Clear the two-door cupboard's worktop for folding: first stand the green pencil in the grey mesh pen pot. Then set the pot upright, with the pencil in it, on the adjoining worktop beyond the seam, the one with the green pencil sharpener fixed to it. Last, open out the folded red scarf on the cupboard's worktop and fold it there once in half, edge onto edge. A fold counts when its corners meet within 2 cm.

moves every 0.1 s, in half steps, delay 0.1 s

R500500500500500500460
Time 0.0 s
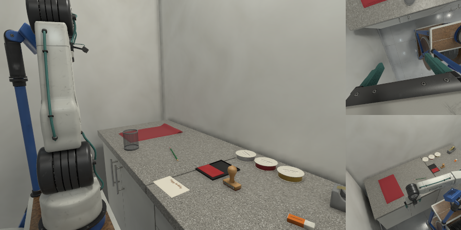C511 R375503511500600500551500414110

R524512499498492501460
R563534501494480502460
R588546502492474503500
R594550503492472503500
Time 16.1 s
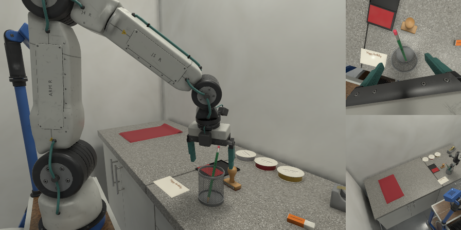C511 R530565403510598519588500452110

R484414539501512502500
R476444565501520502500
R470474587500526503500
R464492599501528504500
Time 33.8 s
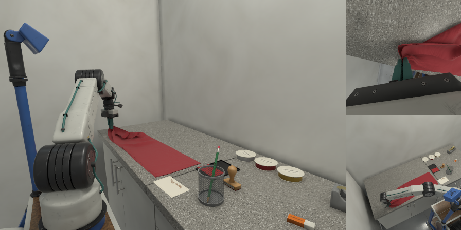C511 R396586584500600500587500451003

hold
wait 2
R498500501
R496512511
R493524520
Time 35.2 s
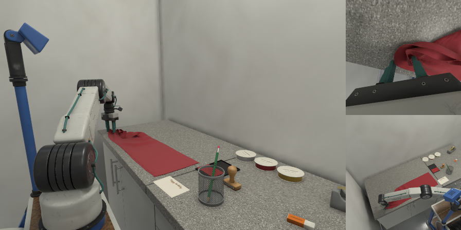C511 R394593590500600500587499451043

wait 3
R501484502
R501468502
R503454500
R503452500
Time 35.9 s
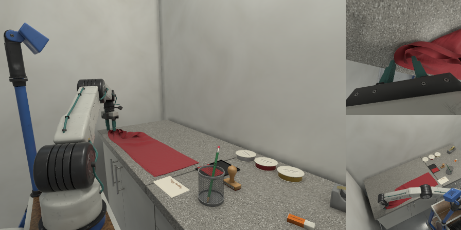C511 R394590590500600500587499451043

R500468500
R500490500
hold
hold
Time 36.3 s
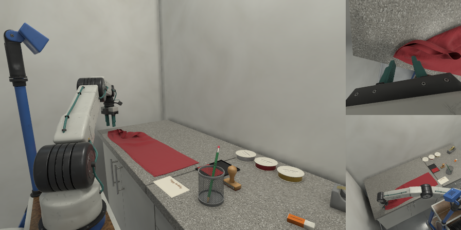C511 R394583590500600500587499451043

hold
R498522504500500500492
R496546508
R494556509
R494550509
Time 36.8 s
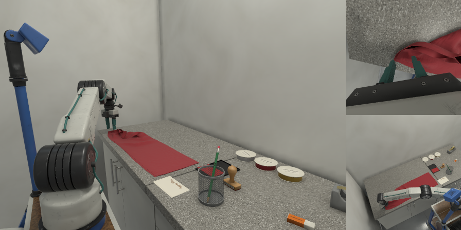C511 R394590591500600499587499451043

R498536507
R501520502
hold
hold
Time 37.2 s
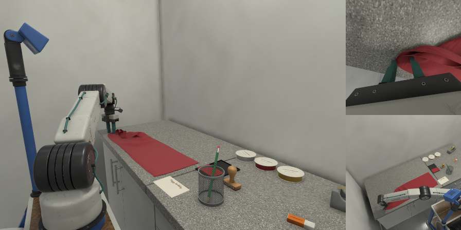C511 R393596592500600499587499451035

R500500500
R500502500501500502490
R500500500501500502490
R500500500500500500490
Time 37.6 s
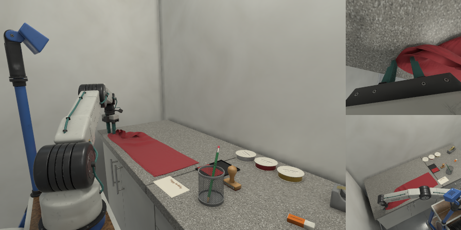C511 R393597592500600500587500451035

hold
R499500498500500500490
R499500498500500500490
R500500500500500500490
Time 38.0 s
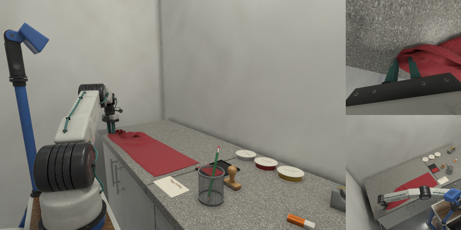C511 R393597592500600500587500451026

hold
hold
R500500500500500500492
R500500500500500500492
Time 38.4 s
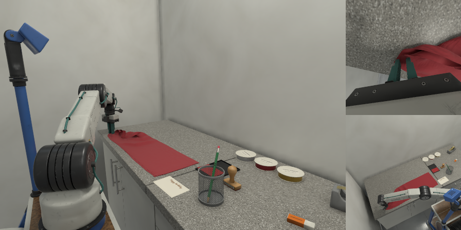C511 R393597592500600500587500451006

R500500500500500500495
hold
hold
hold
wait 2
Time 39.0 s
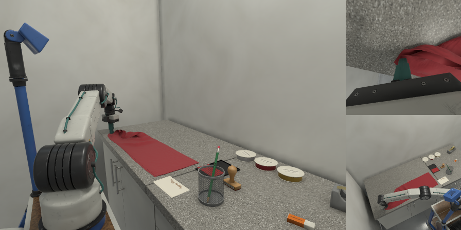C511 R393597592500600500587500451000

hold
R505478496
R510456493
R514446492
R514454492
R508470494
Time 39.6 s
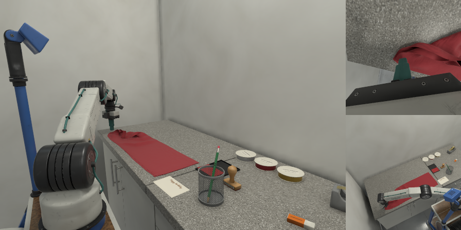C511 R395589591500600500587500451000

hold
R500500500
hold
R498502501500500500540
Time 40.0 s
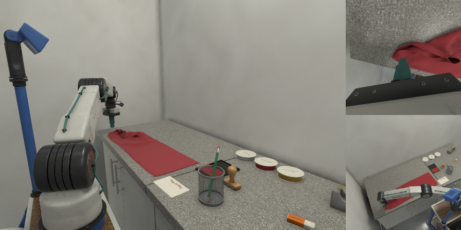C511 R396585590500600500587500451000

R494512505500504500540
R488522507500506500540
R489528506500504500540
R494526505500502500521
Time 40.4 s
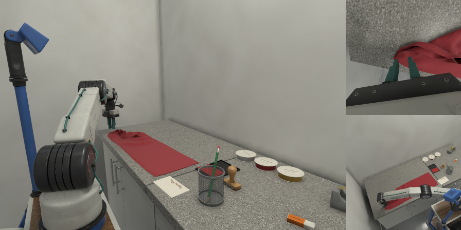C511 R395589591500600500586500449038

R497516502
hold
hold
hold
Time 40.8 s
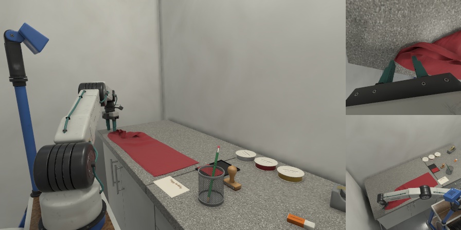C511 R394592592500600500586500449046

R500514500500500497500
R498528501499500496500
R498528501
R502516499
R502508499
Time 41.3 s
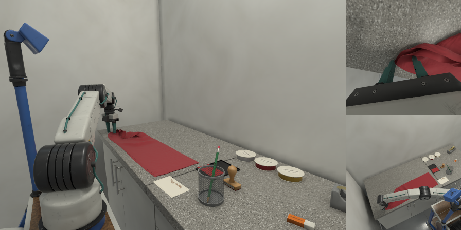C511 R394596592502600499586498449046

hold
R500500500500500500490
R500500500500500500490
R500500500500500500490
hold
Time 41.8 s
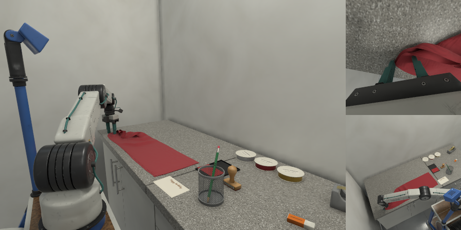C511 R394597592502600499586498449046

R500500500500500500490
R500502500500500500490
R500502500500500500490
R500500500500500500490
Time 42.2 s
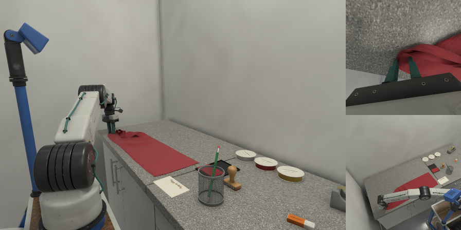C511 R394597592502600499586498449026

R500500500500500500491
R500502500500500500492
hold
R500502500500500500495
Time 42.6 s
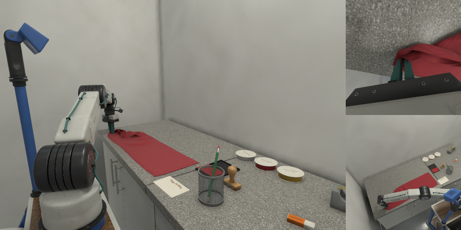C511 R394597592502600499586497449007

hold
hold
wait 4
R505480496
R510458493
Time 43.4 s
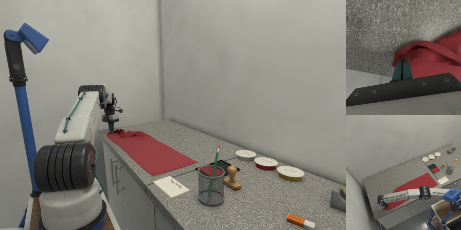C511 R394597592503600499586497449002

R513446490
R511450492
R506468495
hold
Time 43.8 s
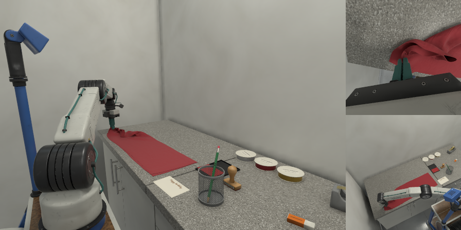C511 R396587590502600499586498448002

R500502500498500501500
R500500500
hold
hold
